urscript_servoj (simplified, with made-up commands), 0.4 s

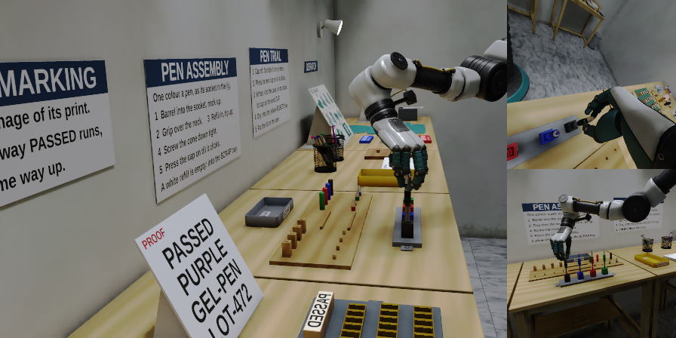R joints 41 17 59 50 -97 -80, 550 -281 131, 0 0 -100, 21 98 0, 15, tips 15 32 124, 24 62 126, 6 62 125, -10 40 66, -21 39 60. Torso joints 457. Base. Camera 1478 355 394, -62 -76 -20, -77 64 -5
servoj([0.7213, 0.3011, 1.0378, 0.8764, -1.6934, -1.4013])
rq_move(215)
set_thumb([0.015, 0.032, 0.124])
set_index([0.024, 0.062, 0.126])
set_middle([0.006, 0.062, 0.125])
set_ring([-0.010, 0.040, 0.066])
set_little([-0.021, 0.039, 0.060])
set_torso([0.457])
set_base([0.000, 0.000, 0.0000])

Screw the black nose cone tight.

servoj([0.7617, 0.2967, 0.9724, 0.8735, -1.7301, -1.4835])
